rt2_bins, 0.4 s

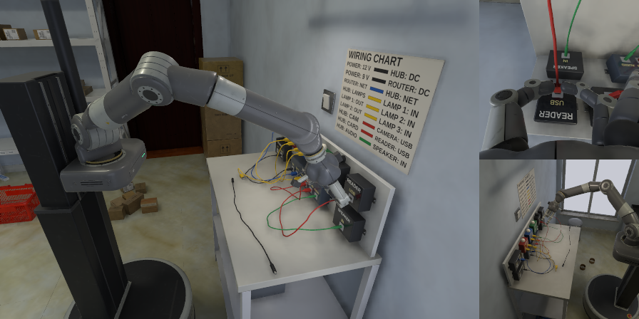R 844 -182 180, 49 3 -87, -15 99 -5, 9, tips 0 -20 158, 30 124 157, 0 13 160, -30 126 155. Camera 507 -860 671, 4 89 -45, 100 -4 -1

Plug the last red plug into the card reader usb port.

0 136 129 127 128 128 128 255 128 128 128 128 128 128 128 128 128 128 128 128
